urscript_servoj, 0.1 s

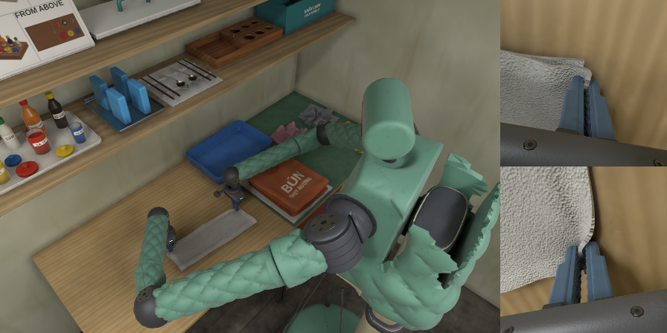R joints 50 32 -80 97 61 -83 -12, 667 -62 17, -11 3 -99, 96 -25 -12, 7. L joints 58 45 -86 87 72 -76 -61, 758 301 17, -12 2 -99, 96 -24 -12, 3. Torso joints 872. Base. Camera -68 810 1440, 42 -57 -71, -80 -60 0
servoj([0.8675, 0.5588, -1.3898, 1.6906, 1.0701, -1.4560, -0.2087]) # right
rq_move(238) # right
servoj([1.0163, 0.7871, -1.4969, 1.5162, 1.2535, -1.3318, -1.0576]) # left
rq_move(249) # left
set_torso([0.872])
set_base([0.000, 0.000, 0.0000])

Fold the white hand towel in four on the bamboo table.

servoj([0.8670, 0.5597, -1.3900, 1.6918, 1.0706, -1.4562, -0.2090]) # right
rq_move(236) # right
servoj([1.0159, 0.7865, -1.4976, 1.5163, 1.2531, -1.3326, -1.0575]) # left
rq_move(253) # left
set_base([0.000, 0.000, 0.0002])
